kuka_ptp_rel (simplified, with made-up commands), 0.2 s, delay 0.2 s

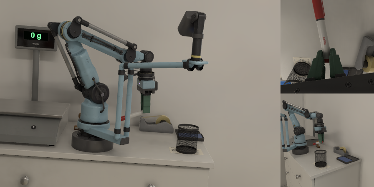R joints 11 -28 110 -1 86 20, 226 -51 131, 7 -4 -100, 52 85 0, 15. Camera -1099 -1246 519, 72 67 -18, 69 -72 8

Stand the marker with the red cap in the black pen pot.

PTP_REL {A1 3.54, A2 -3.63, A3 -5.57, A4 -1.55, A5 -7.77, A6 -3.10}
GRIP(0.0)
